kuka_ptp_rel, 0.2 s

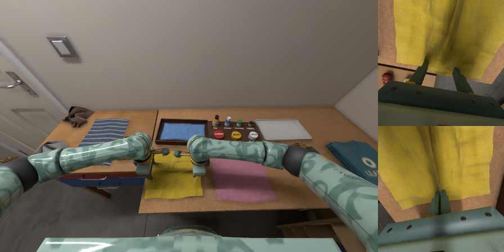R joints 59 19 -88 100 86 -104 22, 370 -37 14, 2 0 -100, 100 3 2, 2. L joints 55 43 -81 113 86 -102 13, 368 173 24, 1 1 -100, -100 -2 -1, 60. Torso joints 359. Base. Head 0 49. Camera 136 0 593, 66 0 -75, 0 -100 0

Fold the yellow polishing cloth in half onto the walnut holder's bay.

R: GRIP(3.1)
L: PTP_REL {A1 0.01, A2 -0.37, A3 0.07, A4 -0.66, A5 -0.04, A6 0.14, A7 -0.36}
L: GRIP(55.4)
